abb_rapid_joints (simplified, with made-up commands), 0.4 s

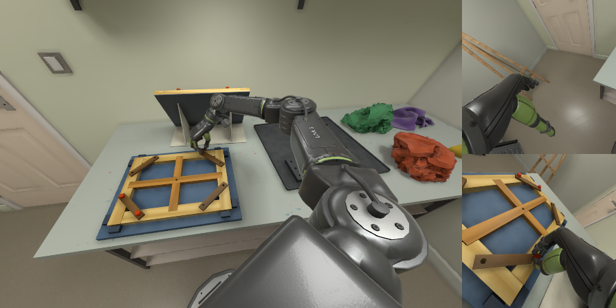R joints 85 47 -96 64 126 -63 -69, 566 -265 69, 0 0 -100, 26 96 0, 5, tips 16 36 124, 24 55 125, 5 58 125, -10 43 56, -22 42 51. L joints 35 114 10 113 99 -100 52, 298 449 421, 0 0 -100, -82 -57 0, 96, tips 15 12 123, 21 -106 124, 4 -106 125, -13 -107 122, -28 -104 102. Torso joints 378. Base. Head -38 45. Camera 84 -50 550, 55 -44 -71, -62 -78 0
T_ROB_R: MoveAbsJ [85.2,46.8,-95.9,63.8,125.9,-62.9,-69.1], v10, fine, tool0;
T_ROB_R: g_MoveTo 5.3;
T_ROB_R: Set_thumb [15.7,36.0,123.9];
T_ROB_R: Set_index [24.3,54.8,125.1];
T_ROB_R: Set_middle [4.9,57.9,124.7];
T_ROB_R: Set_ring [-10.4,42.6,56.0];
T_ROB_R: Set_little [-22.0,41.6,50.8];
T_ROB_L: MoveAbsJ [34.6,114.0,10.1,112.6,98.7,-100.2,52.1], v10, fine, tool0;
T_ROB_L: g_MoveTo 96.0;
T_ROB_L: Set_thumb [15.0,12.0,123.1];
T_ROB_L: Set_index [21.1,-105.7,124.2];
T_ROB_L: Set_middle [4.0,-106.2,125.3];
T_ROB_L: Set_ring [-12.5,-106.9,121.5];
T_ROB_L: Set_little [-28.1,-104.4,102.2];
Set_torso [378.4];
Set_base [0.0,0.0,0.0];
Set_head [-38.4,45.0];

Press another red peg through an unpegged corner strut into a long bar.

T_ROB_R: MoveAbsJ [84.0,46.2,-98.5,62.5,128.1,-60.7,-71.9], v50, fine, tool0;
T_ROB_R: g_MoveTo 0.0;
T_ROB_R: Set_thumb [16.7,56.2,116.1];
T_ROB_R: Set_index [21.9,46.3,121.6];
T_ROB_R: Set_middle [5.1,47.4,119.5];
T_ROB_R: Set_ring [-10.7,42.4,56.3];
T_ROB_R: Set_little [-21.5,41.6,50.7];
T_ROB_L: MoveAbsJ [34.3,114.1,10.2,112.6,98.7,-100.0,52.2], v10, fine, tool0;
Set_base [-0.1,-0.1,0.0];
